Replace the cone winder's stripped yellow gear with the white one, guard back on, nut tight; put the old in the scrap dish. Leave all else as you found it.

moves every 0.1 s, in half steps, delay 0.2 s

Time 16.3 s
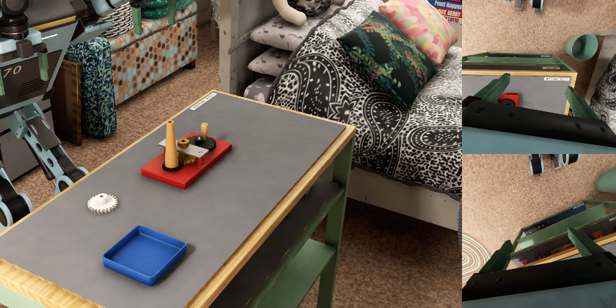C530 R377656598500600500566500575110e314618556 L452637655500600499566500575110e461609727

hold
B503498501
B511494505
B521489511
B531483516
B541478520
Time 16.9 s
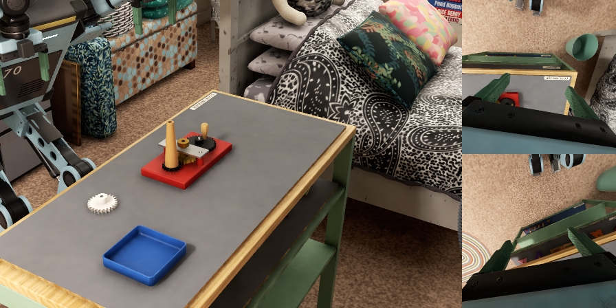C530 R379656596500600500566500576110e315618554 L453637654501600499565500576110e461609725

B548475523
B552472526
B555471527
B556471528
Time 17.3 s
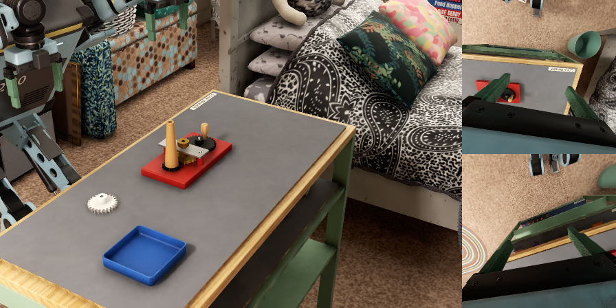C530 R393656579500600500561500580110e331618535 L464637642500600499560500580110e466609715

B555471527
B552473526
B546476523
B539479519
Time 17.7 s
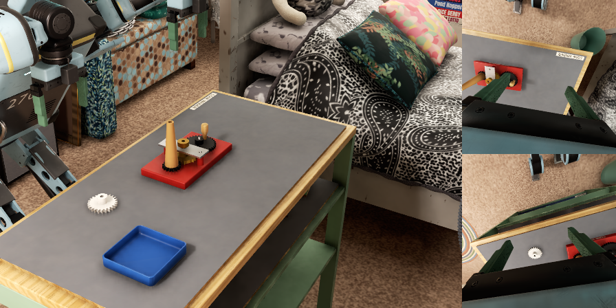C530 R413657559500600500554500584110e354618510 L478637627500600499553500585110e474609701

B530483515
B521489511
B510495505
hold
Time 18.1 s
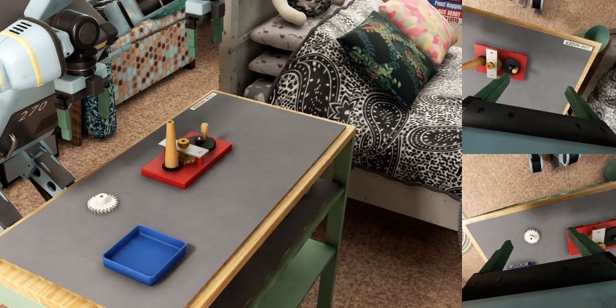C530 R427657546500600500549500587110e373618493 L488638618500600500548500588110e481609691

hold
hold
hold
hold
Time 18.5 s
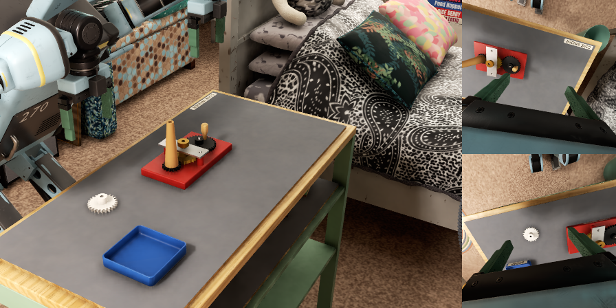C530 R428656546500600500548500588110e376618491 L489637618501600499548500588110e482609690

hold
R503498503500502500482 L502502500500500500480
R523496512500508500500 L518518498
R546494523500518500469 L538536496500502500466
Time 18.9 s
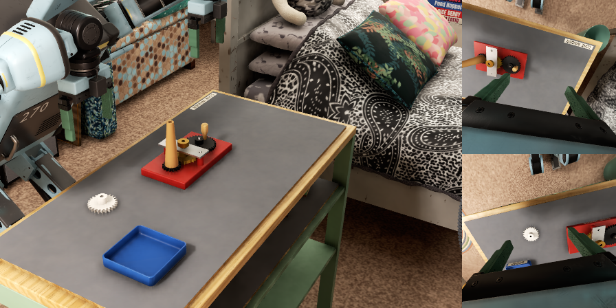C530 R428656546500600500549500587110e376618491 L489637618500600499548500588110e482609690

R569490537500526500500 L560554495
R585486545500532500477e572474552 L570564493500502500475
R592486548500536500500e572470562 L572568493
R592486548500536500477 L568564494500502500500
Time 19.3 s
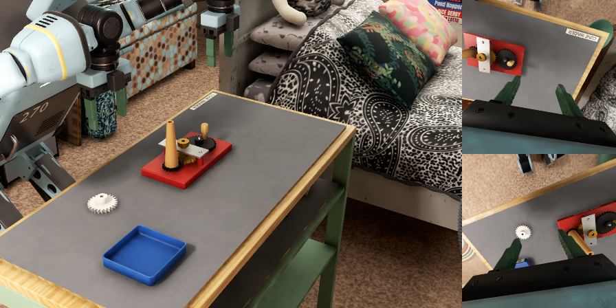C530 R440655552500600500562500579067e384616496 L499646617500600500549500587064e484614689

R592488548500536498500 L554550495
R592490548500536498500 L536532496
R590496546500534498500 L518516498
R583504544500532498500
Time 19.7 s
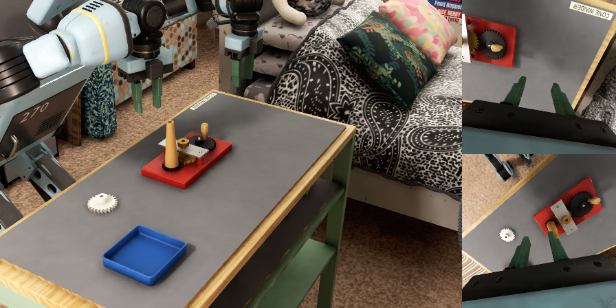C530 R460652563500600500581500559036e401611511 L512659616500600500550500587051e487621687

R560516532500526500500 L500500500500502500500
R534522517500524500500
R515516505500554498500e505494513
R504506501500590498500e493480508
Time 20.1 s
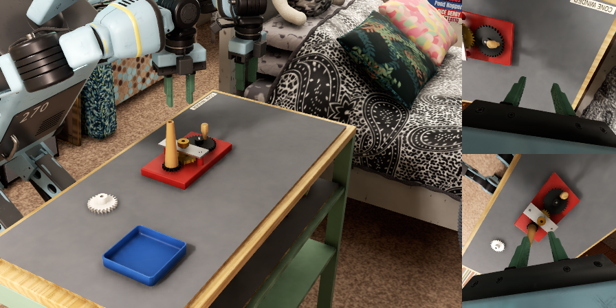C530 R475654572499600500592501539036e413611526 L514660616500600500550500586051e488622686

R500500502500606498500
R500500500500610500500
R500500500500610500500
R500498498500610500500e490476508
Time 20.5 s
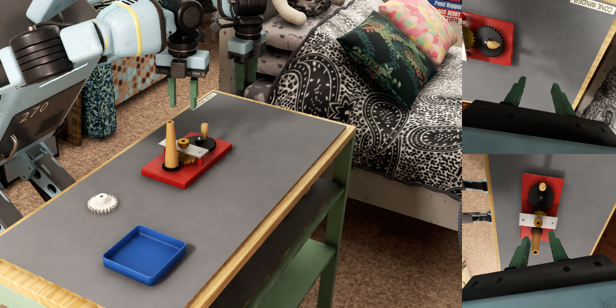C530 R477655572500600500596500474036e413609529 L513660616500600500550500586051e488622686

R500498500500610500500
R500500500500610500500
R500502500500608500500
R500500500500602500500e489476515
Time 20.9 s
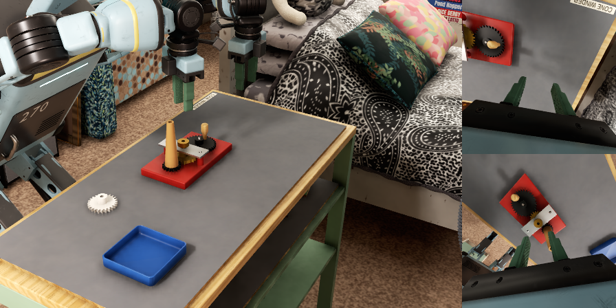C530 R477655572500600500545500411036e411604530 L513660616500600500550500586051e488622686

R498500500500564500500
hold
R500498500500502500500
hold
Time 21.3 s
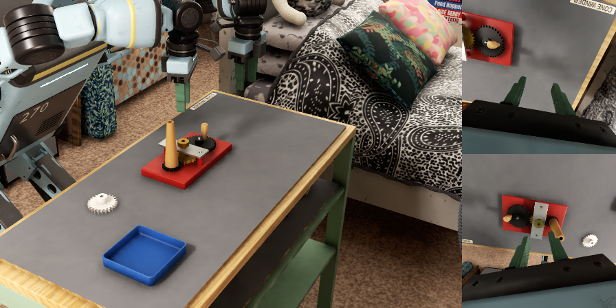C530 R476655572500600500487500401036e409600533 L513660616500600500550500586051e488622686

R500504500
R500520500e508516490
R498538500e512530479
R498558502e517546474
R498572502e517550476 Le500494500
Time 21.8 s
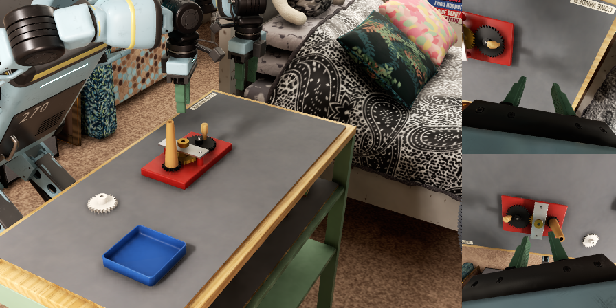C530 R476657572500600500487500401036e410601532 L513660616500600500550500586051e488622686

R498574502
R498566502
R500552500
R500534500
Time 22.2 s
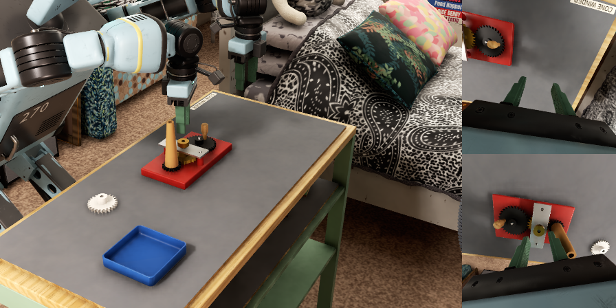C530 R476671572500600500487500401036e413611527 L513660616500600500550500586051e487621686

R500518500
hold
hold
R500500500500498500463
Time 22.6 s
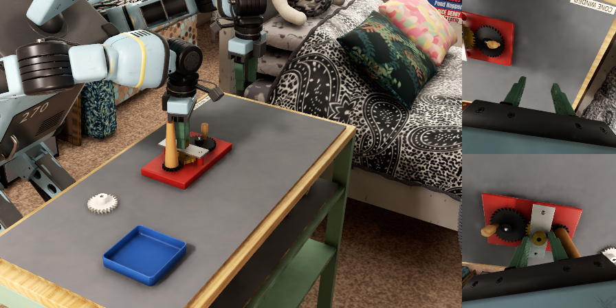C530 R476680572500600500487500401036e414614526 L513660616500600500550500586051e487621686

hold
hold
hold
hold
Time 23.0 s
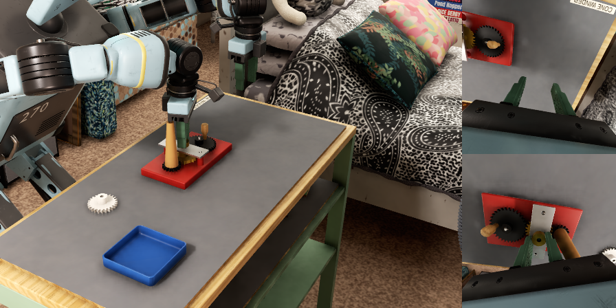C530 R476680572500600500488500401025e414615526 L513660616500600500550500586051e487621686

hold
R500498500500454500500
R500498500500408500500
R500498500500394500500
R500498500500392500500e503514495
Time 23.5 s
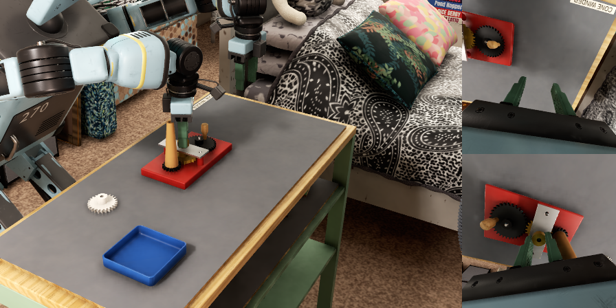C530 R476680572500600500512500401025e415615525 L513660616500600500550500586051e487621686

R500498500500392500500
R500498500500392500500
R500498500500392500500
R500498500500390500500
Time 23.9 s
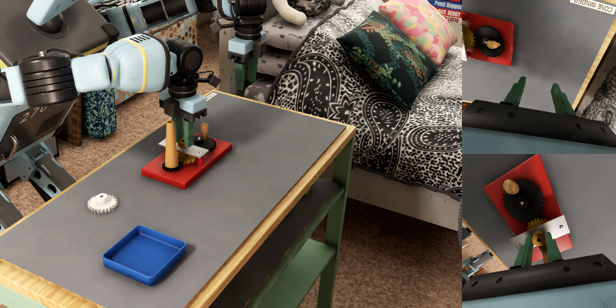C530 R476680572500600500581500441025e415620524 L513660616500600500550500586051e487621686

R500498500502390500500e501510496
R500498500502392500500
R500498500500392500500
R500498502500392500500
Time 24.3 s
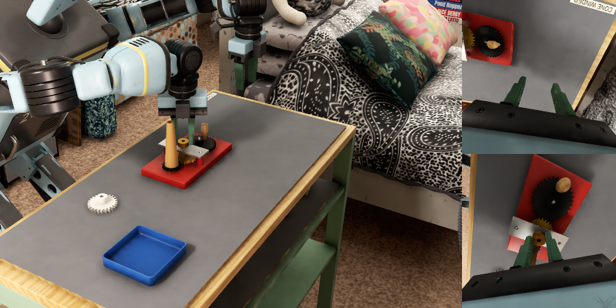C530 R476680572500600500598500520025e416624523 L513660616500600500550500586051e487622686

R500498502500390500500
R500498500500390500500e504512499
R500498500500392500500
R500498500500392500500
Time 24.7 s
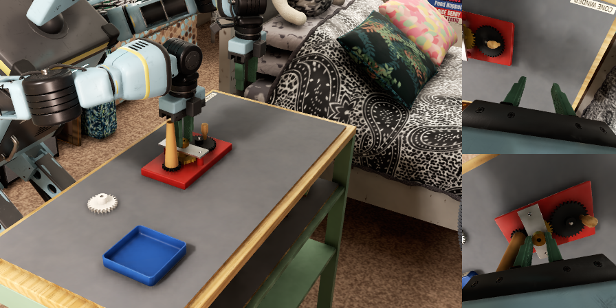C530 R476680572500600500551500586025e417627522 L513660616500600500550500586051e487622686

R500498502500392500500e502510500
R500498502500398500500
R500498502500436500500
R500498500500478500500
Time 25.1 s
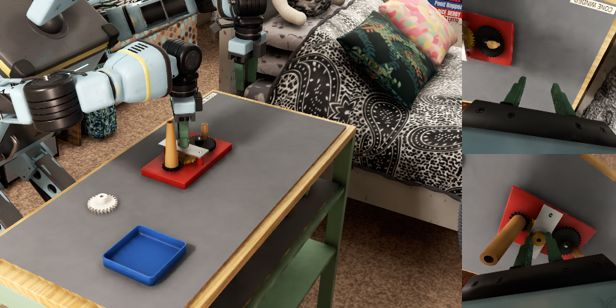C530 R476680572500600500473500596025e417630521 L513660616500600500550500586051e487622686

hold
hold
R500498502500500500511
R500498502500510500500
R500498500500548500500
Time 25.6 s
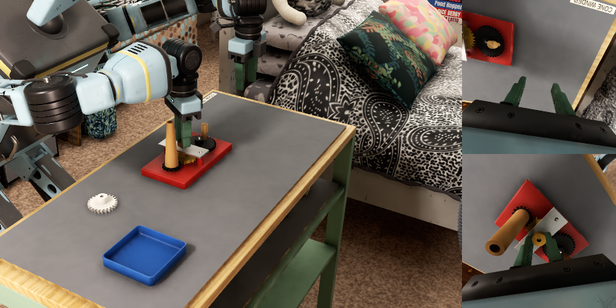C530 R476680572500600500455500589025e417631521 L513660616500600500550500586051e487622686

R500500500500588502500e499484504
R500500500500606500500
R500500500500610500500
R500502500500610500500
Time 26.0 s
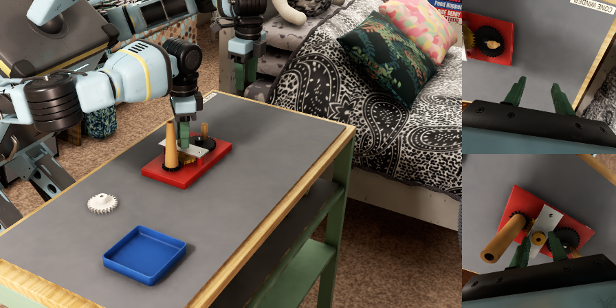C530 R476679573500600500489500599036e417629522 L513660616500600500550500586051e487621686

R502502498500610500500
R500500500500610500500e497484503
R500498500500610500500
R500500500500608500500
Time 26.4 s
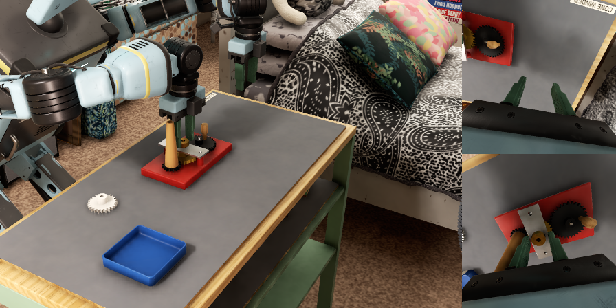C530 R476679572500600500566500575036e417627522 L513660616500600500550500586051e487621686

R500500500500608500500
R500500500500610500500e497482505
R500500500500610500500
R500500500500610500500
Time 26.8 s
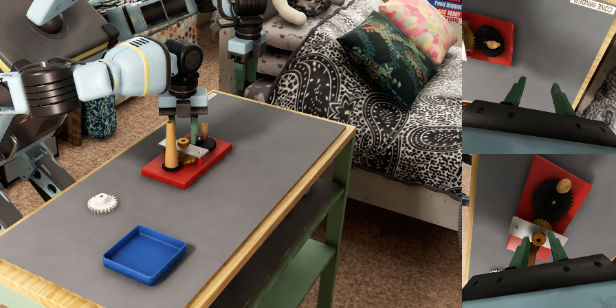C530 R476679572500600500600500501036e416624523 L513660616500600500550500586051e487621686

R498500500500610500500e498478509
R500500500500610500500
R500500500500610500500
R500500500500610500500
